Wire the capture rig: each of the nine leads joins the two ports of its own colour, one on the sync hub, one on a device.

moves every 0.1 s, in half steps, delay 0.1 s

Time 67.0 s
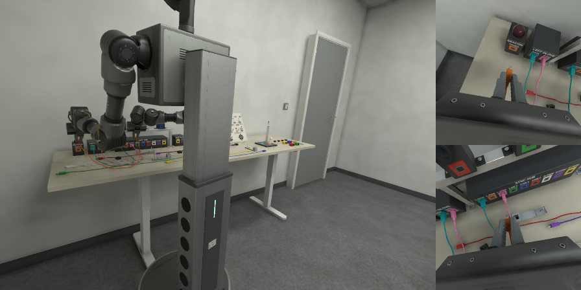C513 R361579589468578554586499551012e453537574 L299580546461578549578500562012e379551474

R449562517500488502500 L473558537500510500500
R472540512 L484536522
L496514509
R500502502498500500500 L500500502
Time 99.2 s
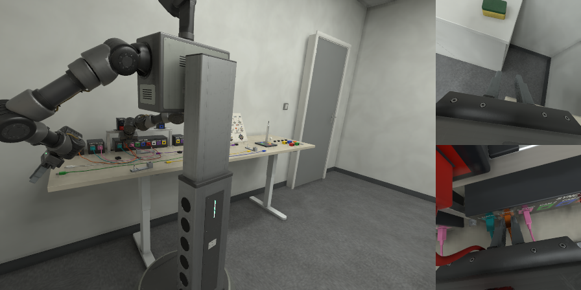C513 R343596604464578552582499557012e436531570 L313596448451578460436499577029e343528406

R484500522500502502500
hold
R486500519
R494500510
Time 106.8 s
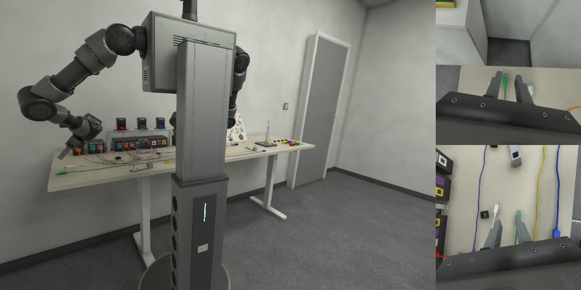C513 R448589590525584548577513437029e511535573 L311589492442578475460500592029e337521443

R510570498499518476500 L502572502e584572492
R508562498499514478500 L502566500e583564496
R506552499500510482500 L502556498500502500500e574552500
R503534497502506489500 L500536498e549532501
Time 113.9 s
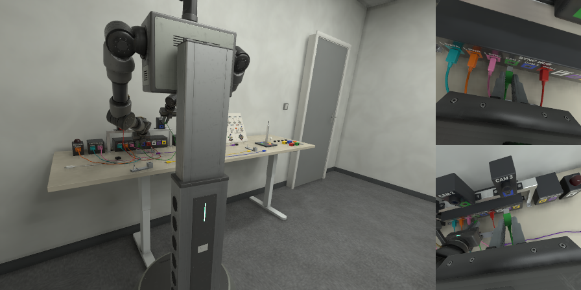C513 R405554624465578552583500556015e495534571 L361596612464578552582500557015e379533509

L491500516
L488498519
L486498521
L482498522
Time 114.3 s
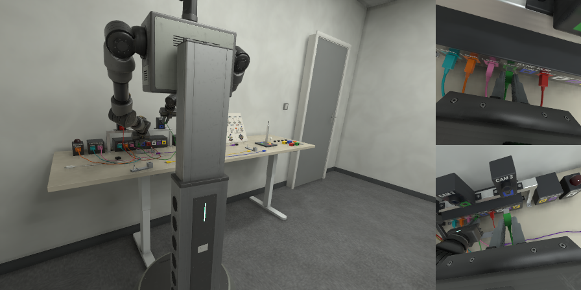C513 R405554624465578552583500556015e495534571 L360596615464578551582500557015e380531513

L481498525
hold
hold
L495498505
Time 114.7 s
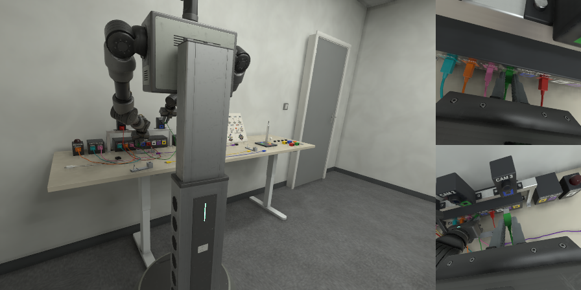C513 R405554623464578552583500556015e495534571 L359596616465579551583500556015e380529515

L501498494
L503498493e490508484
L503498493
L503498493
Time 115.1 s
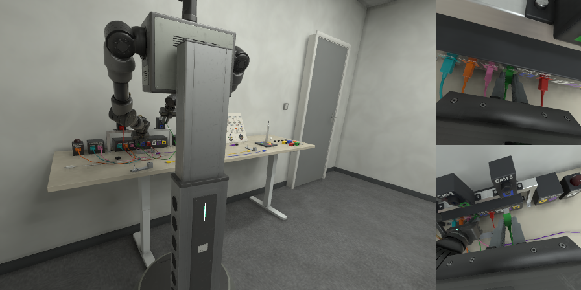C513 R405555625465578552583500556015e495534571 L359597616464578552582500557015e379530513

hold
hold
hold
L503498493500500500510
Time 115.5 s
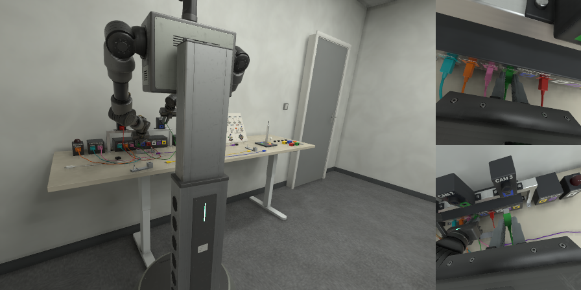C513 R405555624465578552583500556015e495534571 L359597616464578552582500557015e379530513

hold
hold
hold
L505490493
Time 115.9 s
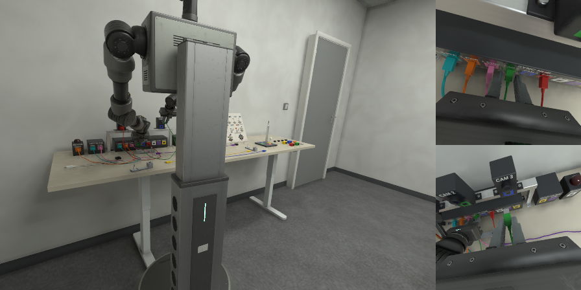C513 R405554624465578552583500556015e495534571 L359596615464577552582500557025e379531512

L516470478
L528462459498498492500
L536466447499498478500
R490502492 L540474432501496465500
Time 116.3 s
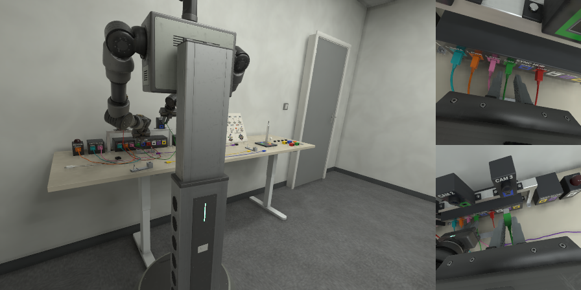C513 R405554624465578552583500556015e495534571 L364590609469580552582495557025e377536503

R470510484 L547480414500492463500
R447518471 L550484399499490467500
R427526457 L550482393499490476500
R413528449500498500500 L541482389498488482500
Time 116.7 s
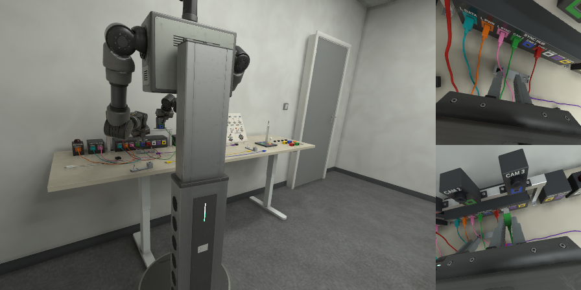C513 R395558619465578552583500556015e489531572 L374586590485585550575477562025e387546485

R409530448 L530484385498486490500
R414528462 L509490383496482499500
R420524483 L489492384495478505500
R436514506500498502500 L473496395496476511500
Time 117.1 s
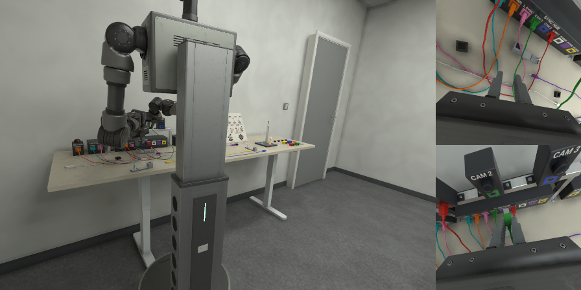C513 R378563611465578552582500557015e474525570 L377583567481586547567477571025e383548464

R456506522 L464500410497478515500
R472502533 L456504422496478519500
R482500531 L459504433496480519500e326388548
R489500523 L456504438496480521500e362388563
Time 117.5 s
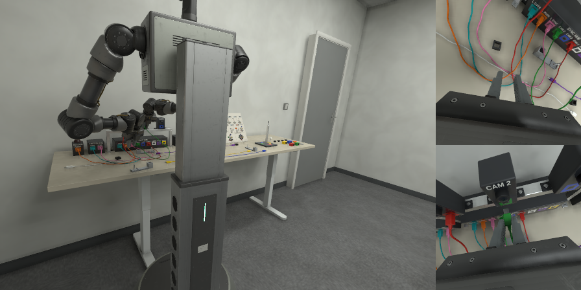C513 R371564616464578552582500557015e466520570 L369583550464584541558485580025e345530465

R490498519 L455502442496482521500e411410562
R490498519 L457500444497482525500e442426570
R488498519 L457500442499482531500e465440573
R486500521 L447498434501480531500
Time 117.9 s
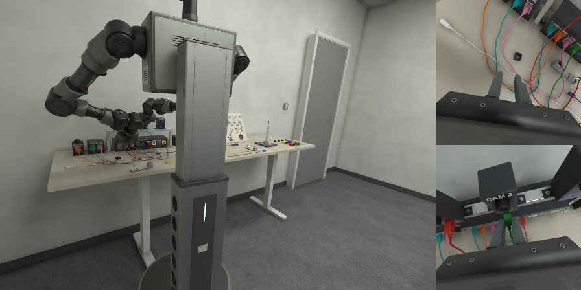C513 R369564619464578551582500557015e463517570 L361583538445576535549495587025e331513480

R483500526 L439502425501476522500
R483500526 L439504425499474515500
L447506436500478508500
R493500508 L465504461500486502500
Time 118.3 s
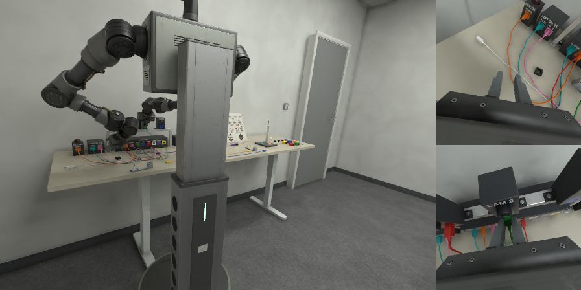C513 R368564621465579551582500557015e461515570 L350583523432568526535500594025e327508479

R503500495 L483504487500494500500
R506500490 L497502503
hold
hold
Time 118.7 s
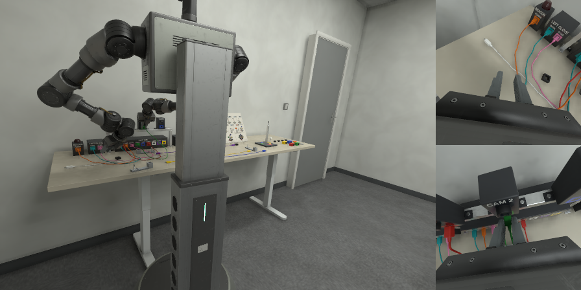C513 R368564621463577552582501557015e463517570 L348583522431568524533500594025e326507478

hold
hold
hold
hold
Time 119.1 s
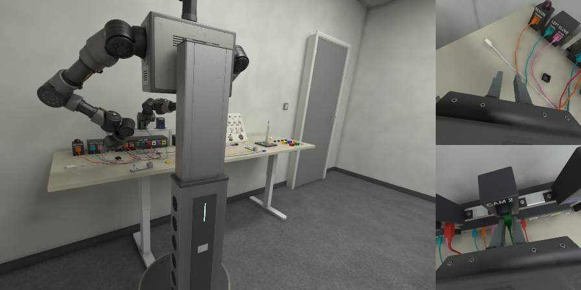C513 R368565621463577552582501557015e463517570 L348583522431568524533500594025e326508478

hold
L503496497
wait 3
R506498490500500498511
hold
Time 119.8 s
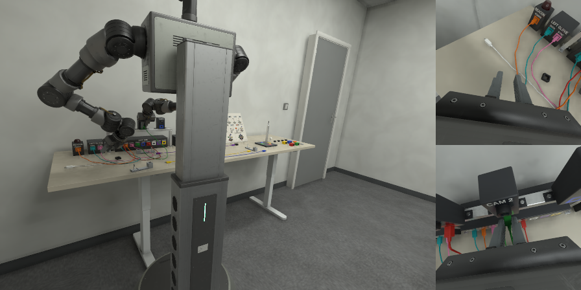C513 R368565621463577552582501557015e463517570 L348583522431568524533500594025e326507478

hold
hold
R505494497 L498502498500498500500
R515478486498502498500 L485504499500494498500
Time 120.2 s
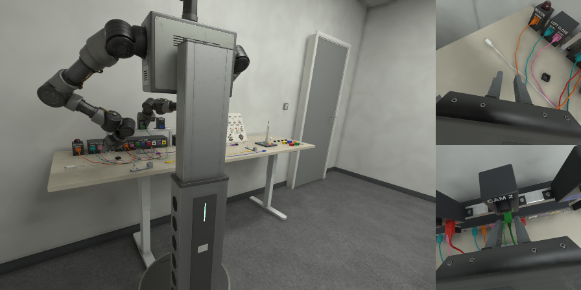C513 R369564619464577552582500557026e464518570 L349583522431568524533500594025e326508478

R532466477500508500500 L474504495500488498500
R554472476500520500500 L461506490500482498500
R574492484500532500500 L452506488499476496500
R580506493500540500500 L446508489499474494500
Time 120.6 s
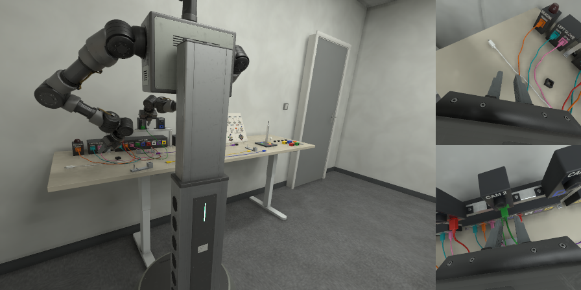C513 R377559616468577555587500550026e471523572 L342584520430569517523500597025e326510470

R581516497500542500500 L443510490499474494500
R577520497500542500500 L443510490499474496500
R575526498500542498500 L443510490499474496500
R571532497500542498500 L444510490501474496500
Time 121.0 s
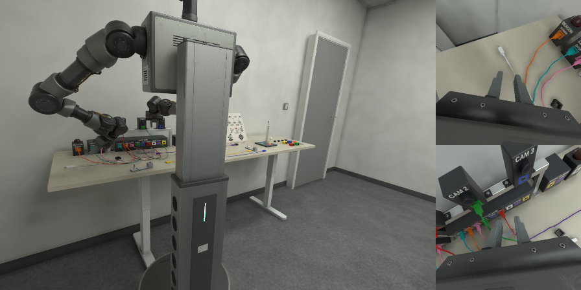C513 R392562615485577561597501523026e478524576 L331586518431572503505500600025e330515459

R569538497500542500500 L444512490501472496500
R567542496500542500500 L446514489501472496500
R565546496500542500500 L449518491501474496500
R563548497500542500500 L449520491502474498500
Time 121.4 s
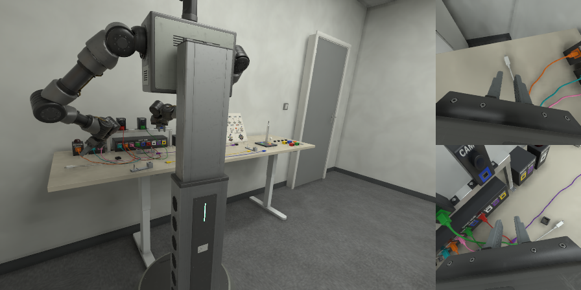C513 R406570614503578563600501494026e481524577 L320589516435575490485500599025e337523453

R562550495500540498500 L449520493502474498503
R562548495500540498500 L453520492501474496500
R564548492500540500500 L458520493501476496500
R564546492500540500500 L468516495502482498500
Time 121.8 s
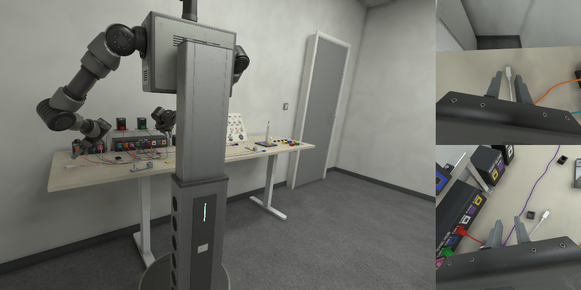C513 R419580613521578560594500466026e482526575 L310593514440577479467501594028e345530454

R566544492500540500500 L481510496502490500500
R566542492500542500500 L491504498
R566538492500540500500 L498502500500498500500
R568536491500540500500
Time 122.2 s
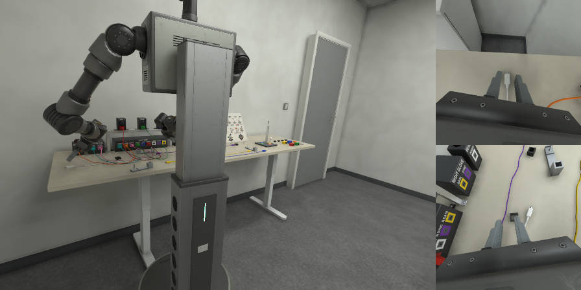C513 R432588611537578551581501441026e484529572 L306595513442578475461500592028e347532455

R566532492498538500500 L500500502500500500500
R554526492500532500500
R538518494500522500500
R520508496
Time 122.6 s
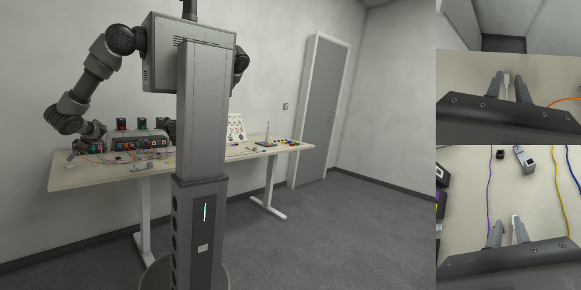C513 R444595610548578541564501423026e486532570 L306595513442578475461500592028e347532456

R506500499500504500500
hold
hold
R500500500
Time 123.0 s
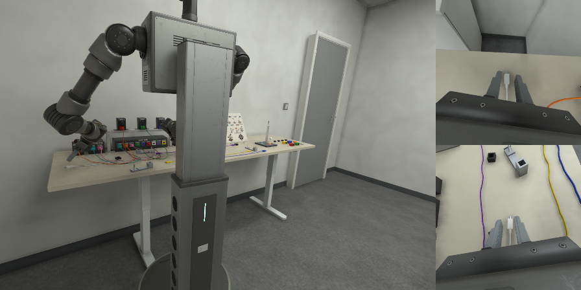C513 R445595609549578539562501421026e487532571 L306595513442578475461500592028e347532456

hold
hold
L498500500
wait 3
R500518500 L500518500
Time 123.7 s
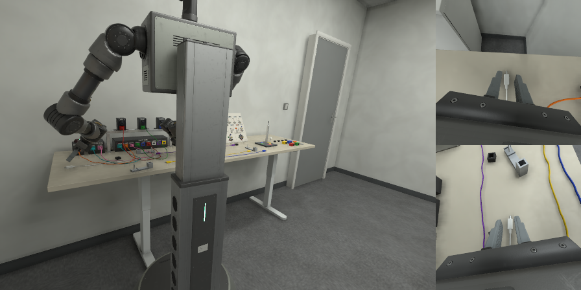C513 R445595609549578539562501421026e487532570 L306595513442578475461500592028e347532456

R500536502 L500536502
R500544500 L500546502
R498538502 L498538502
R498526500500500500500 L500526500
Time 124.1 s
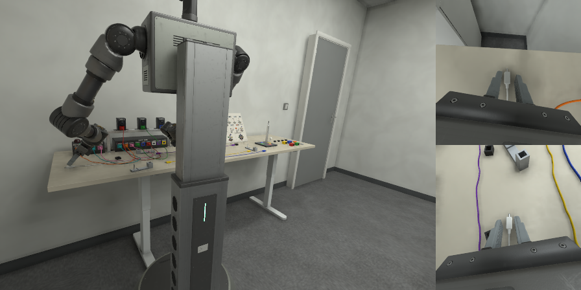C513 R445603610549578539562500421026e483533565 L305603514442578475461500592028e352535458

R500516500 L500514500
L500504500
hold
hold
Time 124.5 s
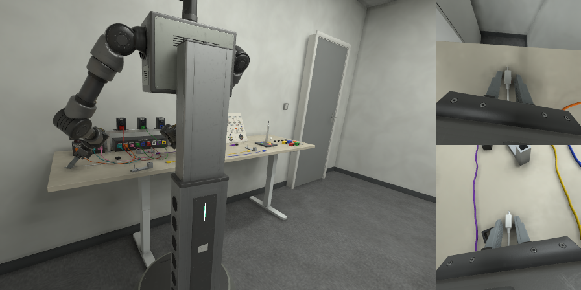C513 R445605610549578539562500421026e482534563 L305605514442578475461500592028e353536459

R502500500500500500474 L500500500500498500472
hold
R500500500
hold
hold
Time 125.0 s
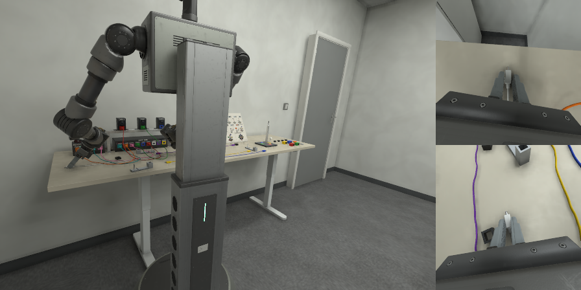C513 R445605610550578539562500421012e482534563 L305605514442578475460500592012e353536459

hold
R500496500 L500494500
R498472500500496502500 L502470502500502500500
R496442501499492506500 L503440503500504500500
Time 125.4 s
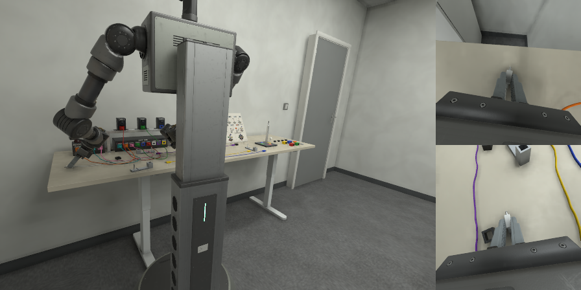C513 R445603610549578539562501422012e483533565 L306603514442578475460500592012e352535458

R494412499499484515500 L504410501500508500500
R500400492500478520500e593478578 L508398492500512500500
R521418463501472522500e609480568 L526416461500516500500
R542448431500470520500e612484551 L546448431500518500500
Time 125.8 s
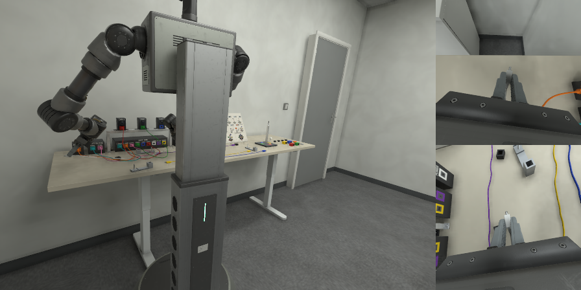C513 R445585607532583546572510432012e500530579 L308585512440578480468499595012e341526450

R557478406500470518500e601486539 L564478408498520500500
R560490407499472515500e583480533 L564490410498520500500
R544490441501474504500 L554492449500524500500
R523484485503474495500 L540484497500528498500
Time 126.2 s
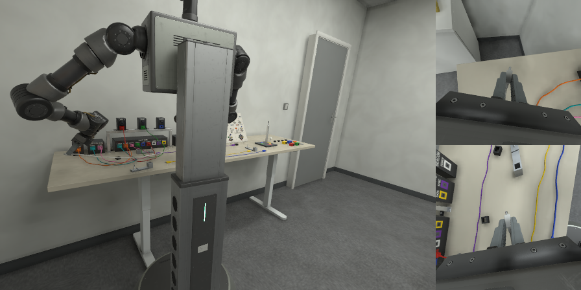C513 R456582591514585551583517448012e517526587 L320581496437577489482499598012e332513436

R494474540505476487500 L517476558500528498500
R474468577506480480500 L499470598500528498500
R466464596507482478500 L496468620500528500500
R467466593506480480500 L502468620500530500500
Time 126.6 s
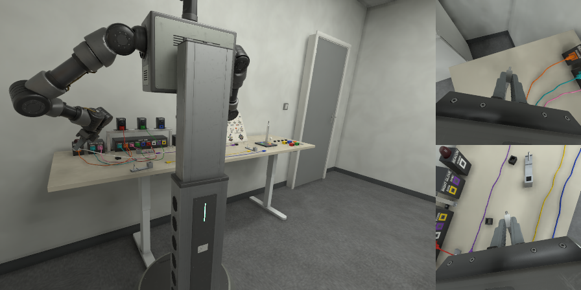C513 R453576603517581556592508461012e515523589 L322576513437578501502500600012e332515442

R478470587505476485500 L519470617500530500500
R488474578504472489500 L539474614500530500500
R504480565503470493500 L560480606500530502500
R512486555502470498500 L576484596502528500500
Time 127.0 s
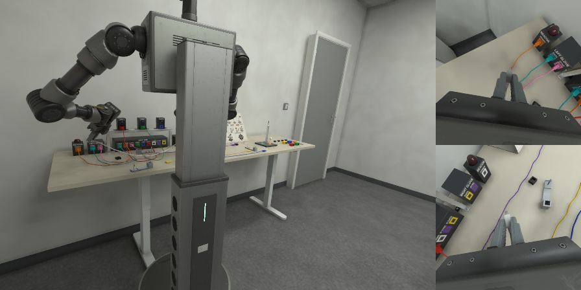C513 R450570619513578561598500479012e517523590 L328571536438578514523501597012e335520457

R522490542502470500500 L589490587502528500500
R528494533502472500500 L595494578500526500500
R531494528502472500500 L598494575500526500500
R529494529500472500500 L598494575500524498500
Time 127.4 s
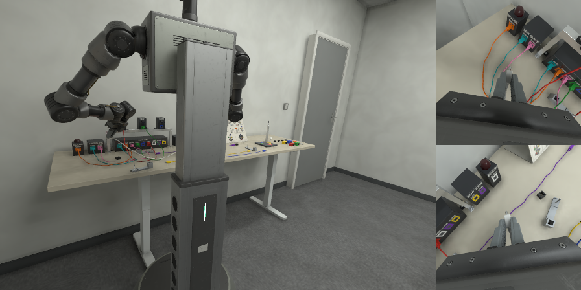C513 R455569627501578563600500499012e529526585 L347569553442577525541500591012e338523473

R529494529500472500500 L598496575500524498500
R529494529500474500500 L600496574500524500500
R527494531502474502500 L598494575500526500500
R527494531502472502500 L598494575500526500500
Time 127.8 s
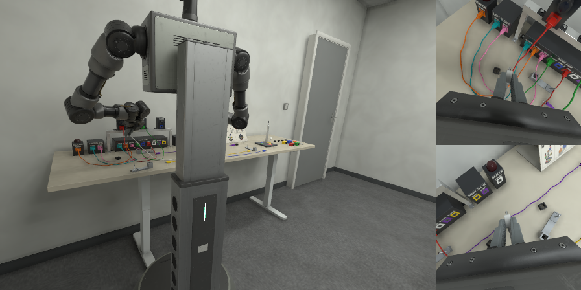C513 R460568632488578561598500518012e534538567 L367568568447577535556501583012e347526489

R530494534502472500500 L596498575500526498500
R529498539502474500500 L593500580502524498500
R522506546502474500500 L585506588502524498500
R512516553500476500500 L570512595500524500500
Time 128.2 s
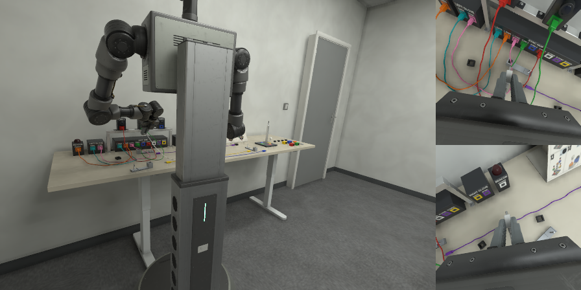C513 R466568640477578558593500537012e518548545 L385568584454578543569500572012e359528502

R498522564500476500500e410492518 L553520603500522500500
R485528573500478500500e437482549 L538528608500520500500
R474534577500482500500 L518534609502518500500
R470536578500484500500 L504536603502516500500
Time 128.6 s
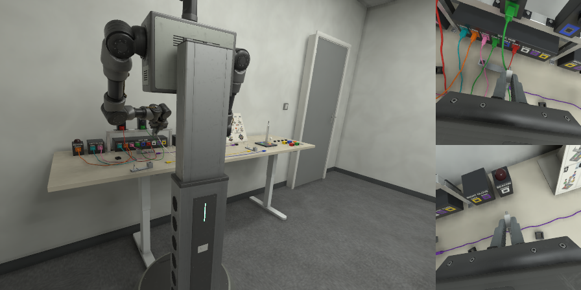C513 R463573654468578554586500551012e504545552 L394573606461578549579501562012e373528514

R472532568500488500500 L494534585502512500500
R477524554500492500500 L492526565502508500500
R484512530 L491514535
L494504511
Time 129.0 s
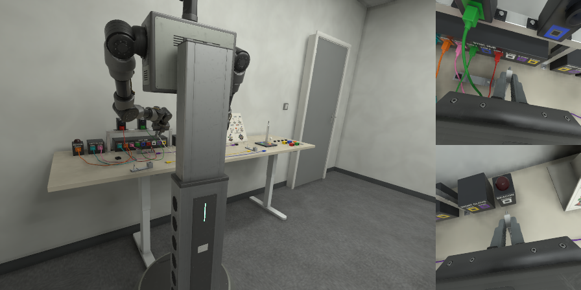C513 R459579666464578552582500557012e503539564 L393579620464577552582500557012e381524521

hold
hold
hold
hold
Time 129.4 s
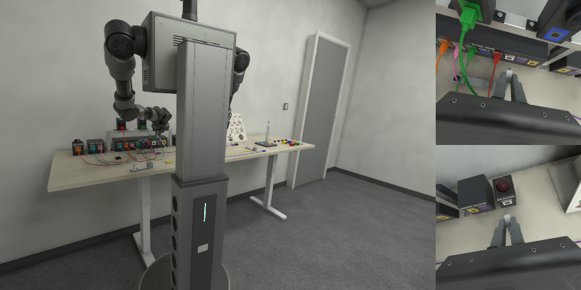C513 R458579665465578552583500556012e503539564 L393579620464577552582500557012e381524521

hold
R500500502 L498500500
R498500500 L498500500
hold
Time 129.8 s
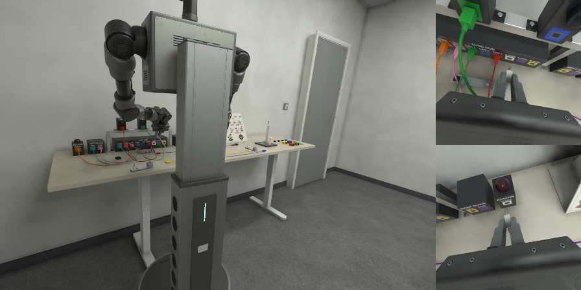C513 R458579666465578552583500556012e503539565 L392579620464577552582500557012e381524521

hold
hold
R500504500 L500504500
R502516500e500516500 L500516500e502518500
R502534500e500534500 L500534500e502536500
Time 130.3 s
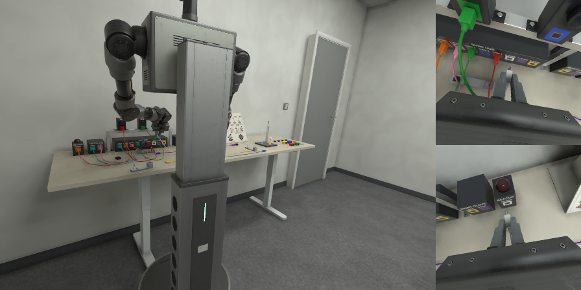C513 R458580666465578552583500556012e503540565 L392580620464577552582500557012e381525521

R500550500e500546500 L500550500e502548500
R498556500e500546500 L500554500e502546502
R500550500e500544500 L500550500e502544500
R500544500e500544500 L500546498e500544500
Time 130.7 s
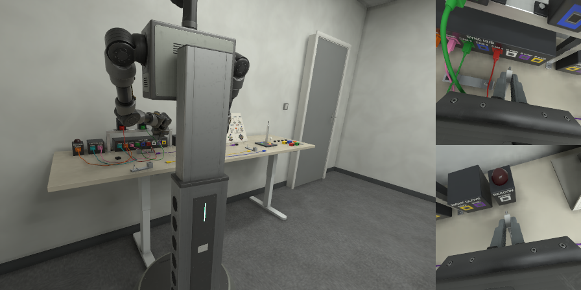C513 R458590666465578552582500557012e503549564 L392590620464577552582500557012e382535521

R500536500e500544500 L500538500e498544500
R500528500e498542500 L500528500e496542499
hold
hold
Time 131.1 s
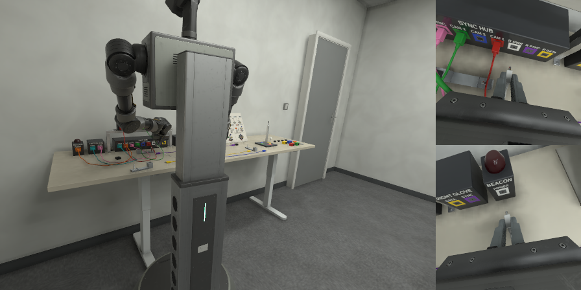C513 R458597666465578552583500556012e503557565 L392597620464577552582500557012e381542521

hold
hold
hold
R484500520 L484500522
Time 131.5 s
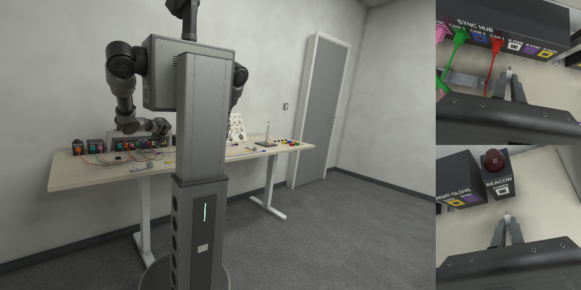C513 R458596666465578552583500556012e503557565 L392596620464577552582500557012e381542521

R470500541502498502500 L471500543
R464498551 L464500553
R471502543 L468502548
R477498534 L473498537
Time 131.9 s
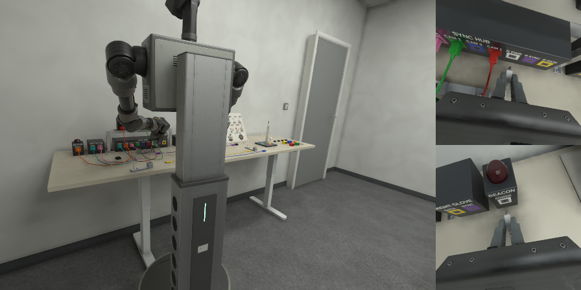C513 R453597673463577552582500557012e500551573 L387597628464577552582500557012e385537528

R483498524 L481498527
R484498522 L482500522
R481500525 L481500527
R481500525 L483500526
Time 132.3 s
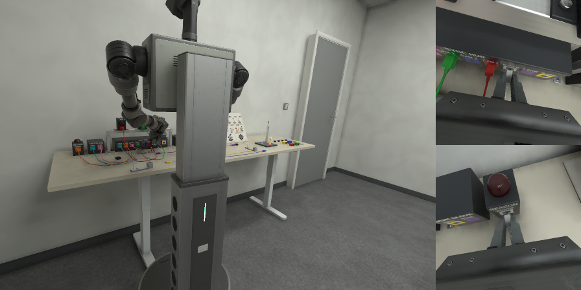C513 R451596677464578552582500557012e498547578 L384596633464578551582500557012e388532533

R486500519 L487500517
R495500505 L495500507
R505500493 L502500498
R504500491 L501500496
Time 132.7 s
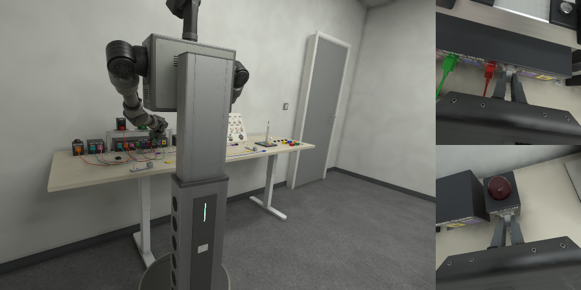C513 R450596678464578552582500557012e498548577 L384596633464578551582501557012e387534531

hold
R502498491500500500500 L499500496
L499500496500500500500
L500500498
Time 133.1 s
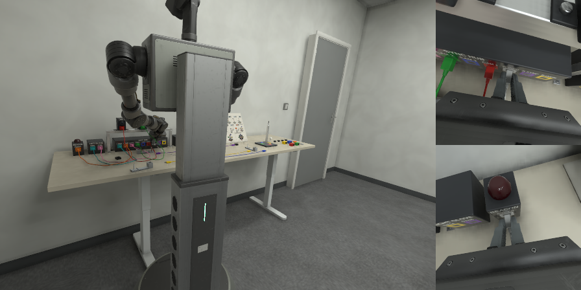C513 R450597678464577553582500557012e498549576 L384596633464577552582500557012e386534530

R504498491
hold
R504498491
R504498491498500500512 L501500496500500500512
